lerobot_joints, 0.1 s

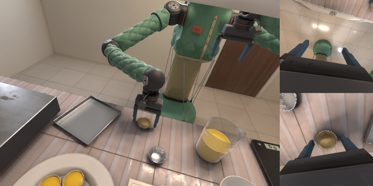R joints 62 40 -60 93 61 -94 44, 880 -238 27, 18 0 -98, 0 -100 0, 85. L joints 85 32 -65 116 96 -112 85, 640 43 304, 0 0 -100, 0 -100 0, 110. Torso joints 578. Camera 1336 -211 540, -78 -12 -62, -23 97 11
{"right_j1.pos": 61.6, "right_j2.pos": 39.6, "right_j3.pos": -59.8, "right_j4.pos": 93.0, "right_j5.pos": 61.0, "right_j6.pos": -93.9, "right_j7.pos": 44.3, "right_grip.pos": 77, "left_j1.pos": 85.5, "left_j2.pos": 31.8, "left_j3.pos": -64.6, "left_j4.pos": 116.0, "left_j5.pos": 96.3, "left_j6.pos": -112.4, "left_j7.pos": 84.5, "left_grip.pos": 100, "t1.pos": 577.6}

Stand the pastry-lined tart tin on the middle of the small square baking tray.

{"right_j1.pos": 61.4, "right_j2.pos": 39.6, "right_j3.pos": -59.9, "right_j4.pos": 92.9, "right_j5.pos": 60.6, "right_j6.pos": -93.5, "right_j7.pos": 44.2, "right_grip.pos": 75, "left_j1.pos": 85.5, "left_j2.pos": 31.8, "left_j3.pos": -64.6, "left_j4.pos": 116.0, "left_j5.pos": 96.3, "left_j6.pos": -112.4, "left_j7.pos": 84.5, "left_grip.pos": 100, "t1.pos": 577.6}
